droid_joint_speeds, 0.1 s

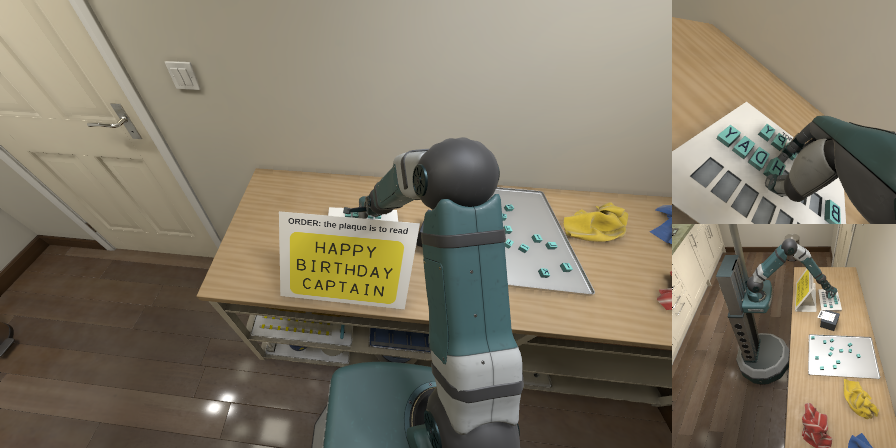R joints -14 40 106 0 14, 618 167 36, -8 13 -99, 100 6 -7, 12, tips 16 27 124, 16 64 125, 6 45 63. Torso joints 620. Base. Camera 16 182 747, 63 7 -77, 12 -99 0

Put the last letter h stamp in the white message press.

[0.00, 0.00, 0.00, 0.00, 0.00, 0.82, -0.001, -0.016, 0.000, -0.001, 0.017, 0.000, 0.000, 0.000, 0.000, 0.000, 0.000, 0.000, 0.00]
